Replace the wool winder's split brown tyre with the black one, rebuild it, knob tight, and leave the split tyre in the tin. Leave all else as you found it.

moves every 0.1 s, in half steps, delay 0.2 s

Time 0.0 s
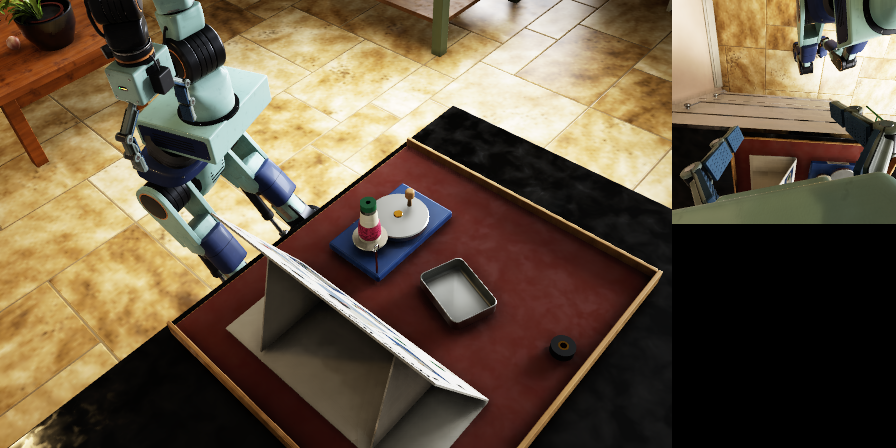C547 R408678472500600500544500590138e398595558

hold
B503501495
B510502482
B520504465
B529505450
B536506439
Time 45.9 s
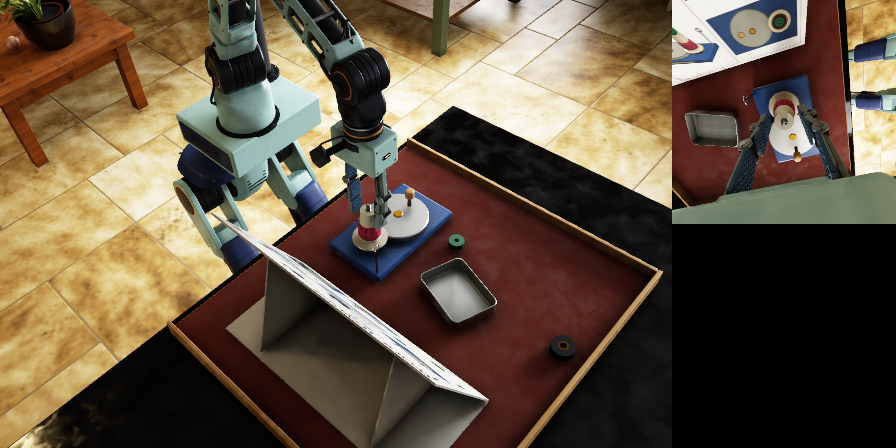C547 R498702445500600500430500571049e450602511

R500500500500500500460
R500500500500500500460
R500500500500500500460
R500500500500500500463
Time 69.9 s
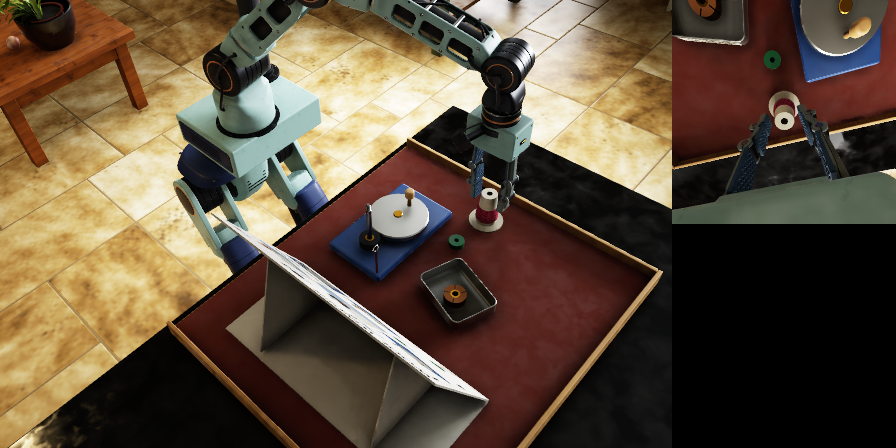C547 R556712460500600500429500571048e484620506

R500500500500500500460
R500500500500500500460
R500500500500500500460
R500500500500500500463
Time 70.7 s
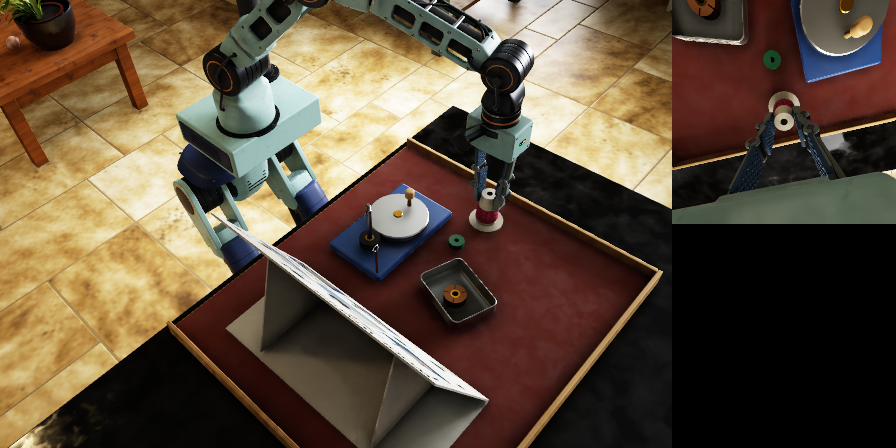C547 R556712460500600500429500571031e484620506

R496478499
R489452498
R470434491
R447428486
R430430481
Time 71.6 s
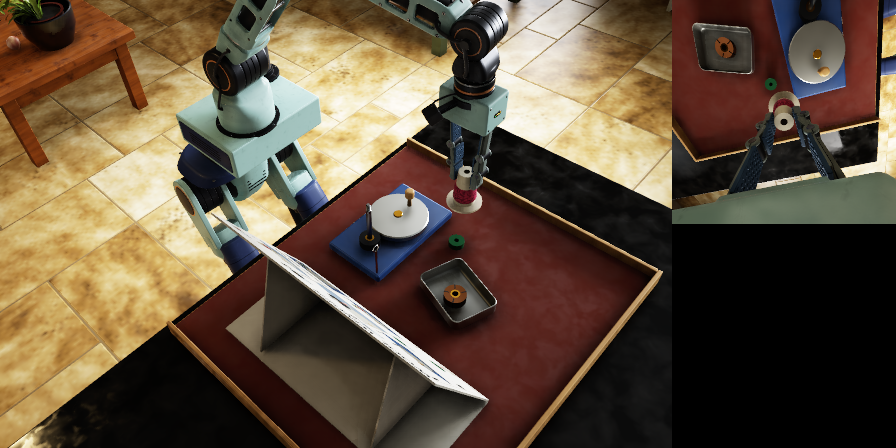C547 R536689455501600500430501571031e469608511

R413454476
R409460474
R409466474
R411474474
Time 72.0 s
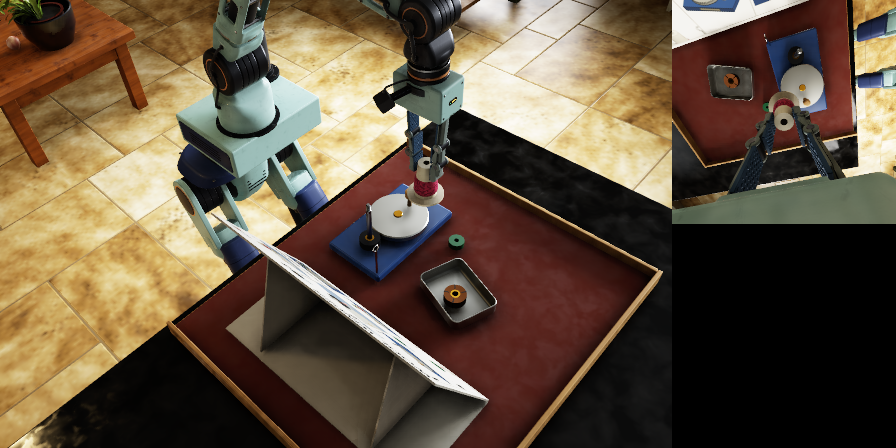C547 R519680450501600500430501571031e457602514

R417486477
R443504483
R468518491
R487516496
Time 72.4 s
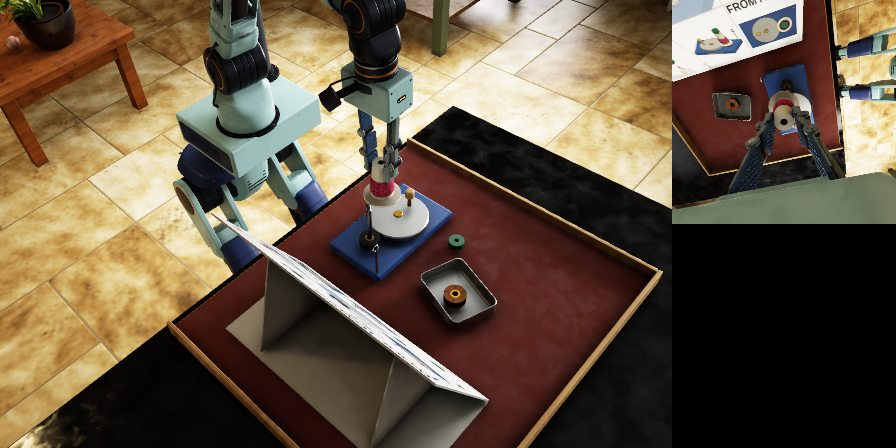C547 R501675445501600500430500571031e450600517

hold
hold
hold
hold
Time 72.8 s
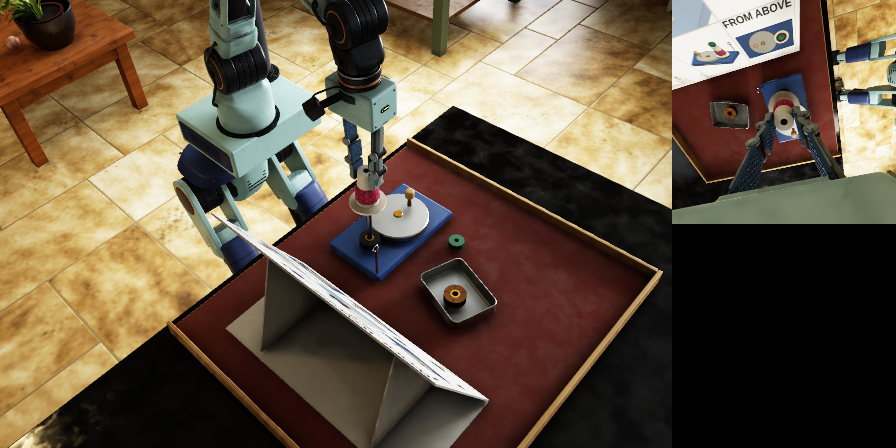C547 R498678444500600500430500571031e450600517

R500502500
R500506500
R500508500
R500510500
R500510500
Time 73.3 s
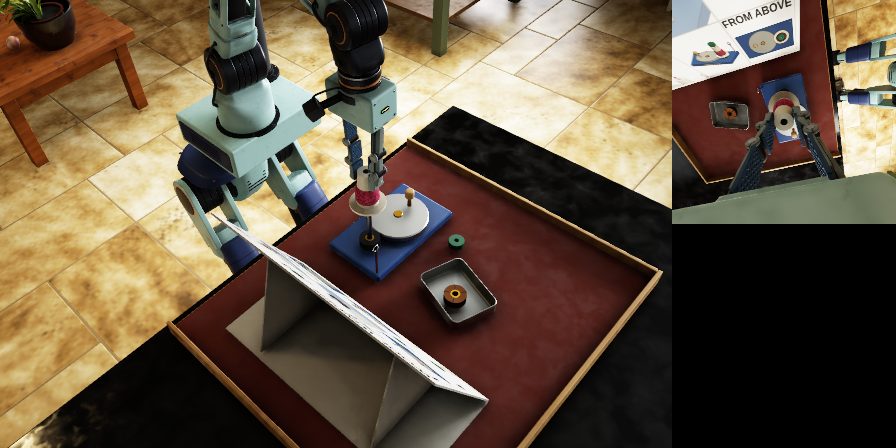C547 R498679444500600500430500571031e450600517

R500510500
R500508500
R500508500
R500510500
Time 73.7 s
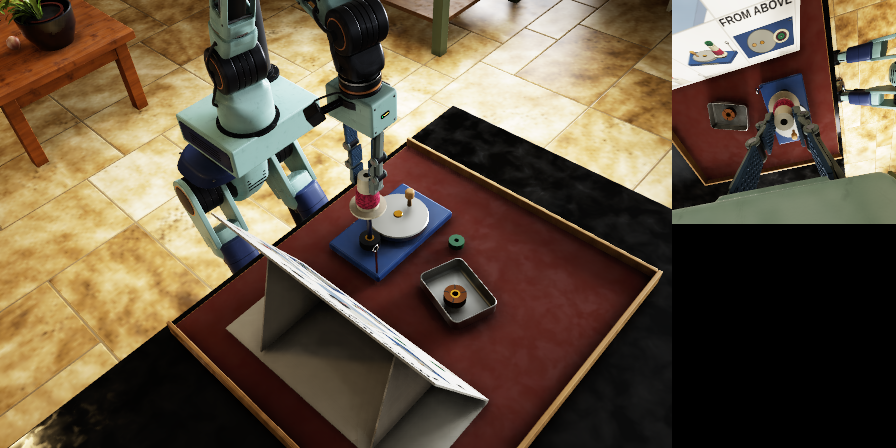C547 R498681444500600500430500571031e450600517

R500510500
R500508500
R500508500
R500510500
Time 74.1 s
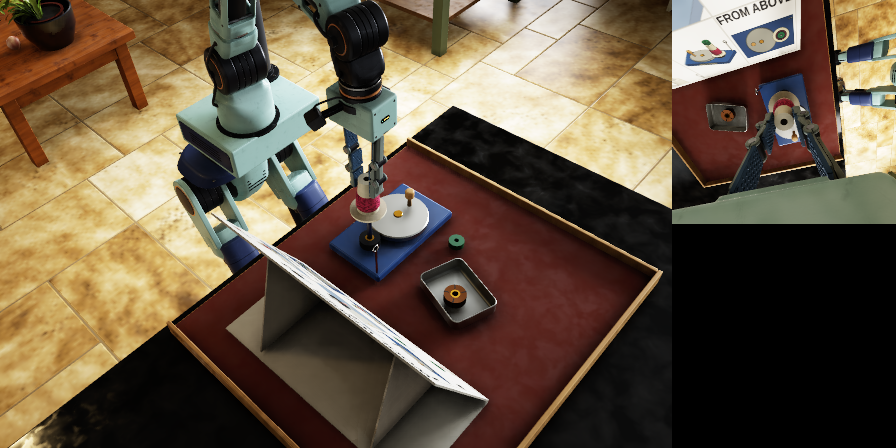C547 R498683444500600500430500571031e450600517

R500510500
hold
hold
hold
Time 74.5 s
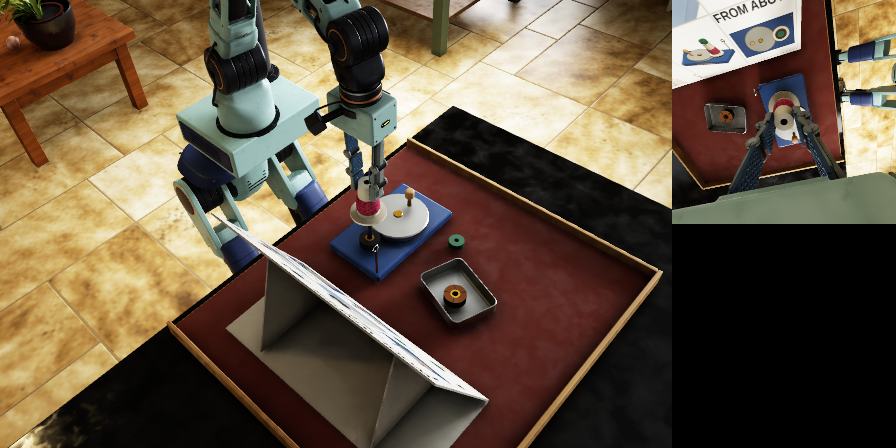C547 R498685444500600500430500571031e450600516

R500512500
R500528500
R500544500
R500550500
R498548500
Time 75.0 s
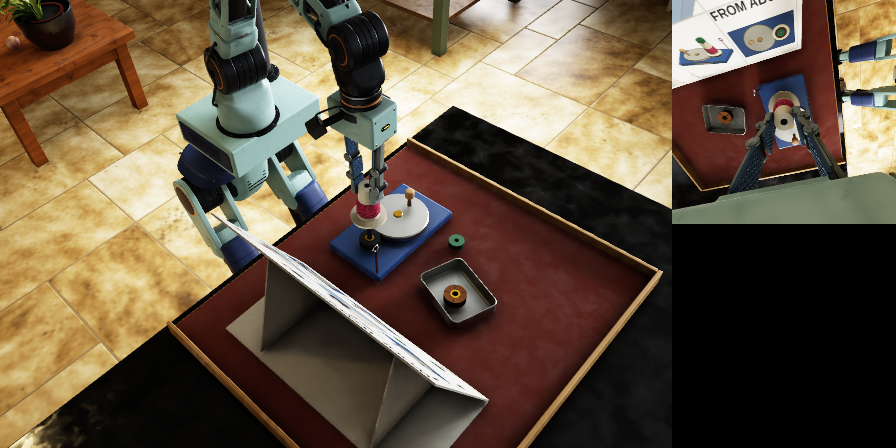C547 R498690444500600500430500571031e451600515

R498540500
R500530500
R500522500
R500512500
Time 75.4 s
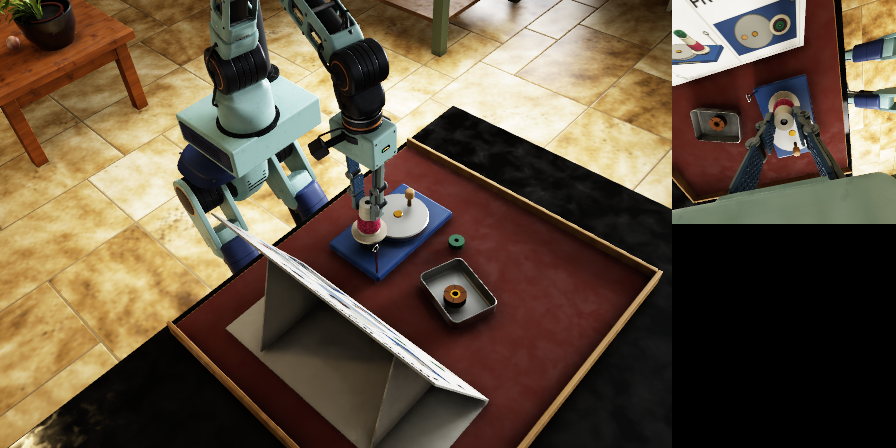C547 R498699445500600500430500571031e452601514

R500506500500500500517
hold
hold
hold
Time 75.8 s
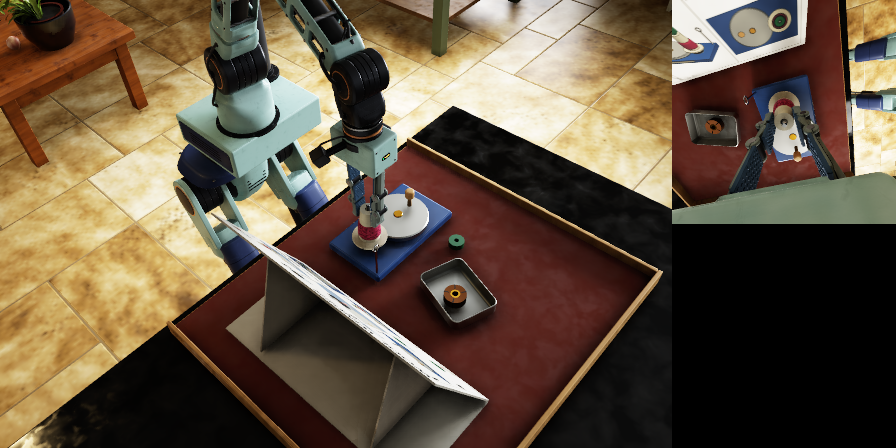C547 R498701445500600500430500571035e452601513

hold
hold
R500474500
R500450500
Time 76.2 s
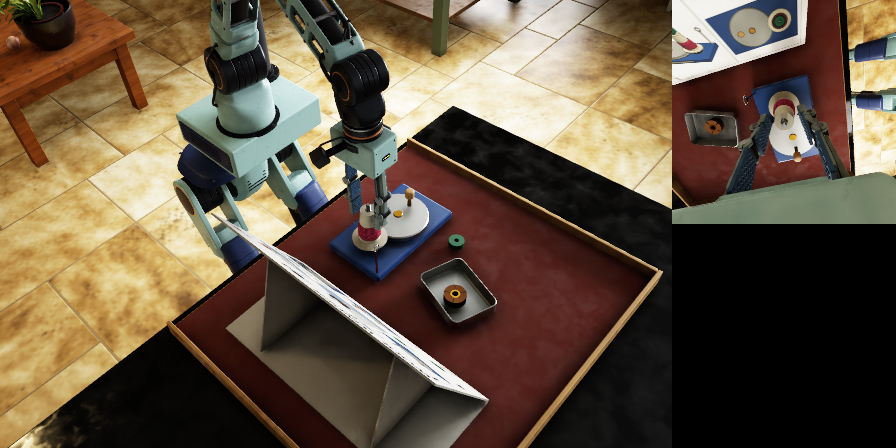C547 R498701445500600501430500571048e452601513

R504438499
R510444500
R533466501500500500500
R559492501
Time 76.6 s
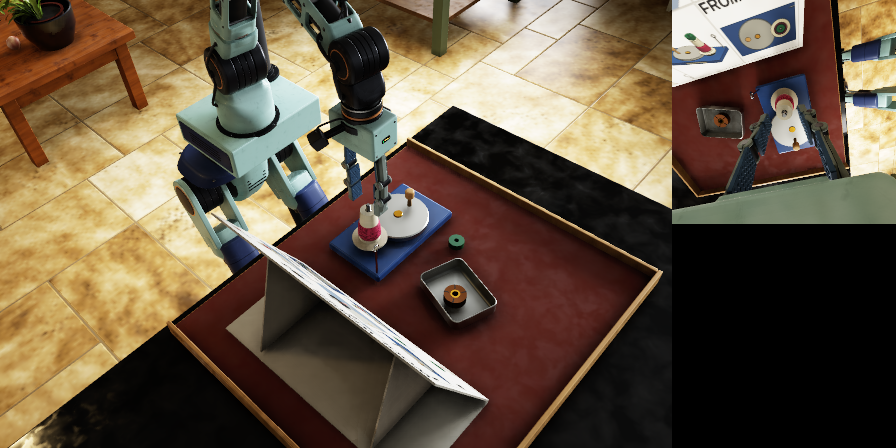C547 R499689445500600500430500571048e451600515

R581522501e549522476
R593542501
R595552501
R593558501
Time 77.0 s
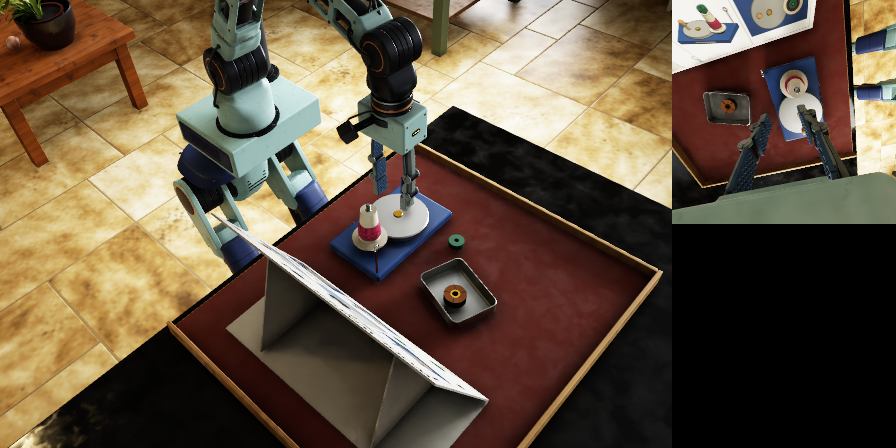C547 R515692445500600500430500571048e460605511

R587562500
R579562501
R559554501
R538544500
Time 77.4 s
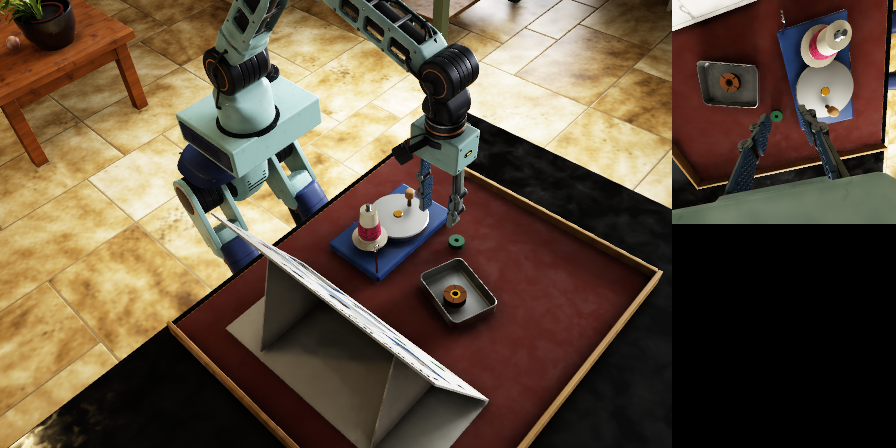C547 R534705445499600500430499571048e473614504

R518524501
hold
R500500500
hold
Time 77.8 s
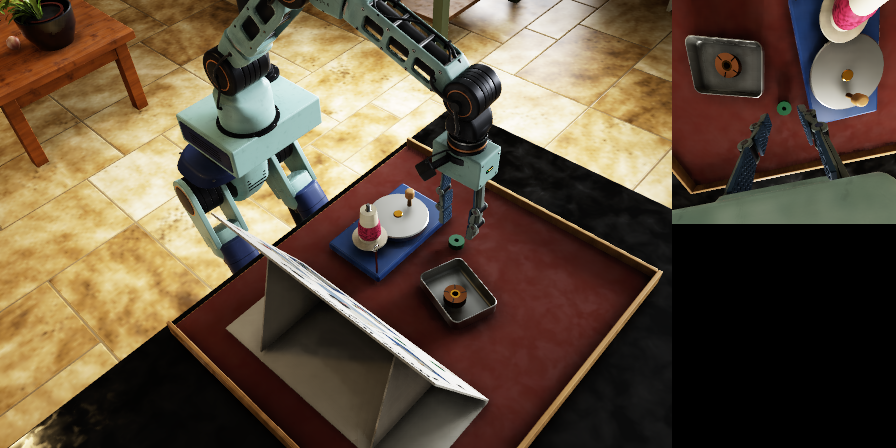C547 R539711445500600500430500571048e477618502

hold
hold
R498522500500502500496
R498546498
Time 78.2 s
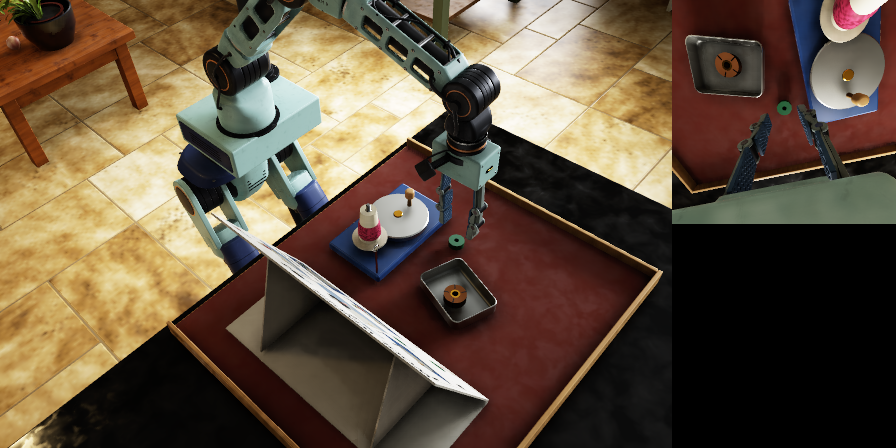C547 R539711445500600500430500571048e477618502

R498552498500500500500
R498540500
R500526500
R500518500
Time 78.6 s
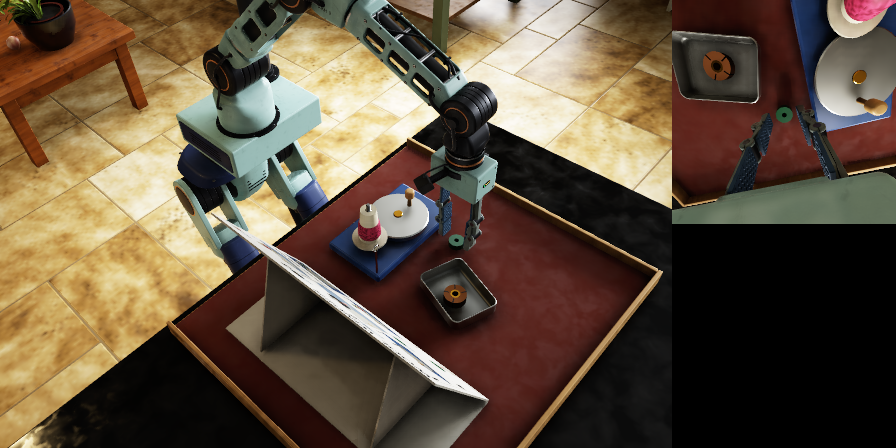C547 R539721445500600500430500571044e478620500

R500510500
R500504500
hold
R500500500500500500477
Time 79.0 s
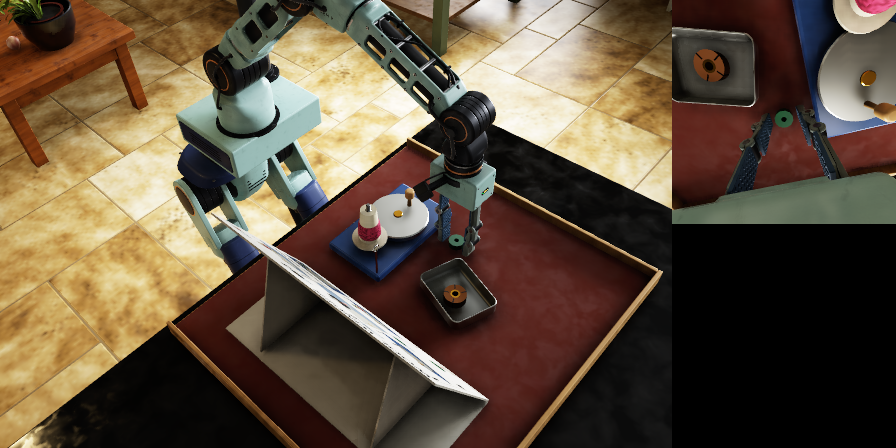C547 R539724445500600500430500571044e479620500

hold
hold
hold
hold
hold
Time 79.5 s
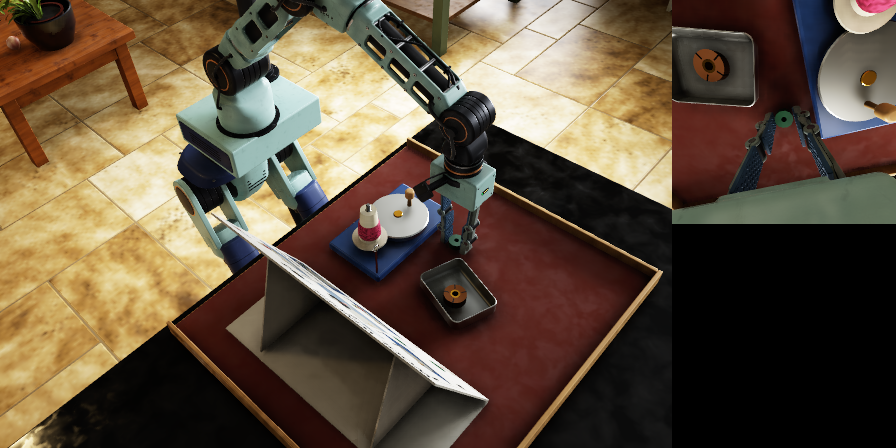C547 R539724445500600500430500571027e479620500

hold
hold
R500476500500496500500
R496448501500492500500
R482426501500482500500
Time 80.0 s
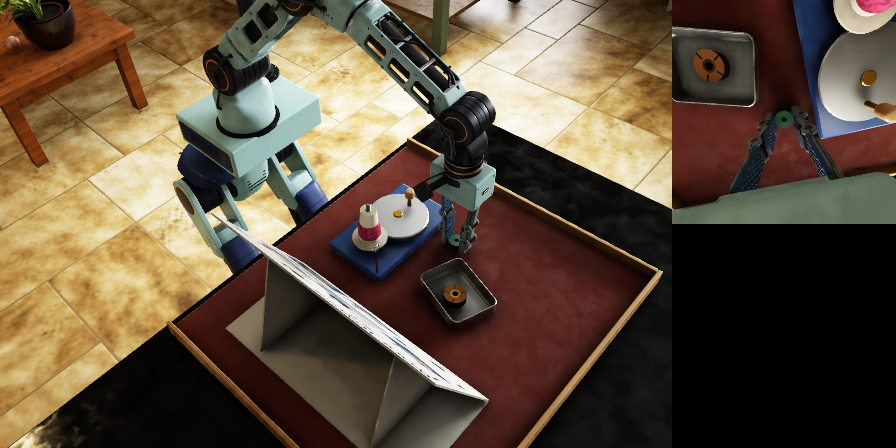C547 R539720445500600500428500570027e478620500

R467420499500472500500
R459424499500468500500
R451434500500466500500
R447442500500466502500
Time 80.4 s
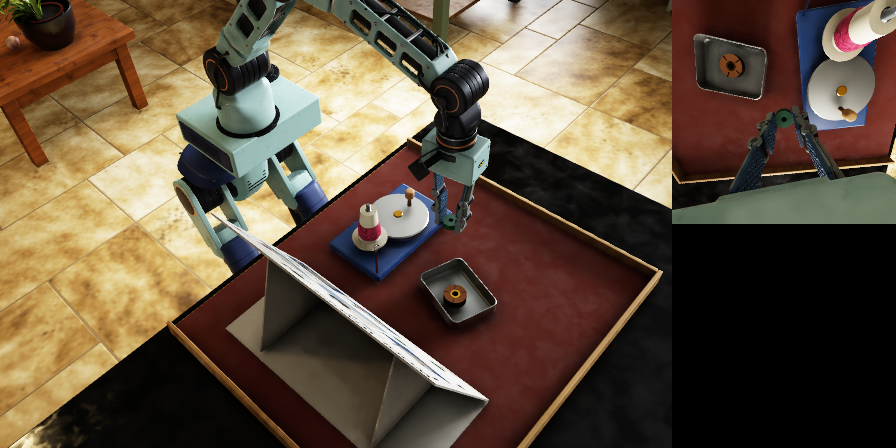C547 R533705444501600499417501556027e471613503

R445446499500466502500
R441454499500466502500
R437458500502466502500
R431460499500466500500
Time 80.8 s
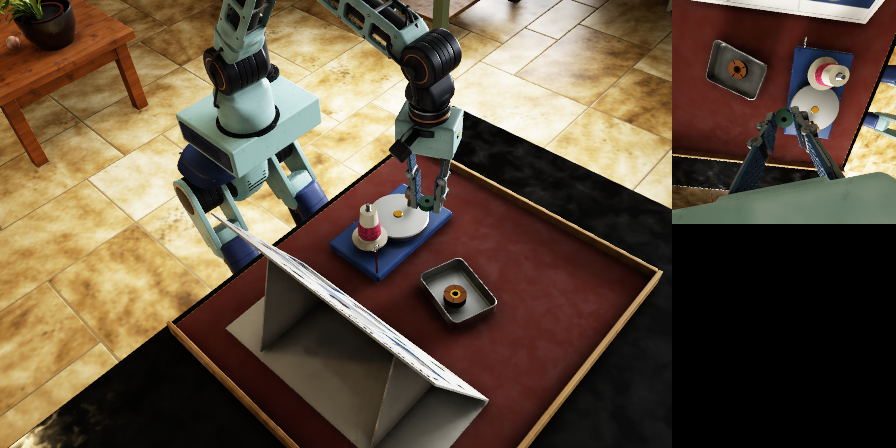C547 R521693445500600499406501533027e461606507

R425466498500466500500
R425478500500470502500
R433494499500476502500
R453510499500482502500
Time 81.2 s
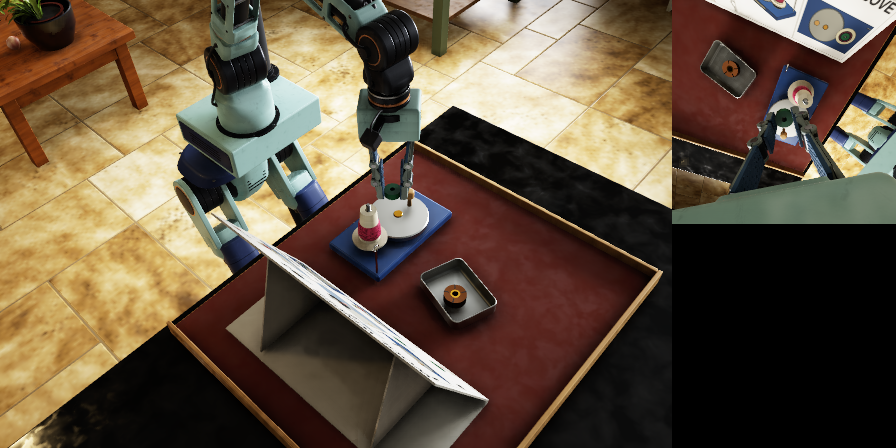C547 R505686445501600500400501509027e451601513

R476520500500488502500
R492518499
hold
hold
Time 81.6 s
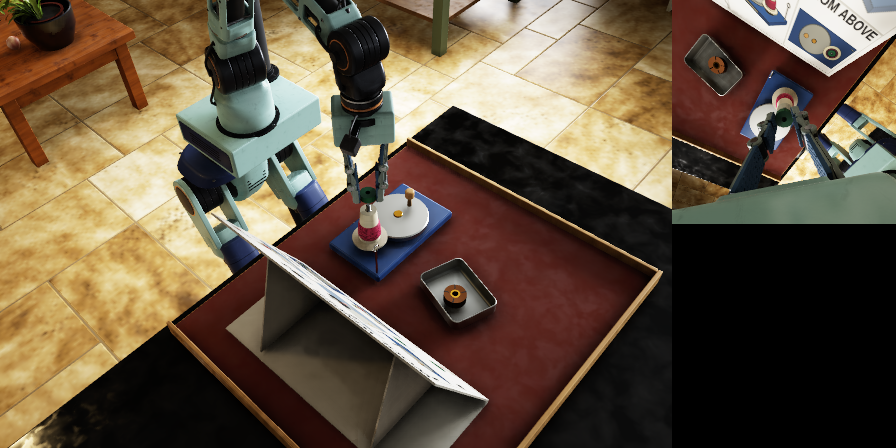C547 R498690444500600500400500499027e449600514

hold
R500500500
R500504500
R500506500
R500510500
R500510500
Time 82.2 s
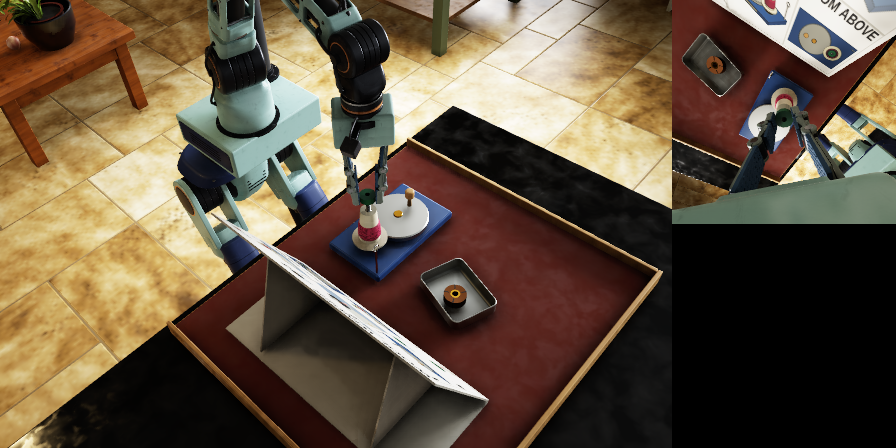C547 R498690444500600500400500499027e449600514

R500510500
R500510500
R500510500
R500510500
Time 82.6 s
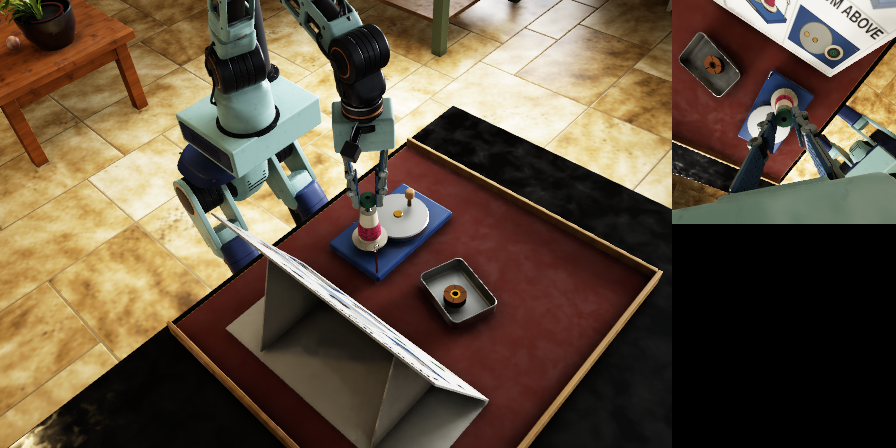C547 R498692444500600500400500499027e449600514

R500510500
R498508500
R500500500
hold
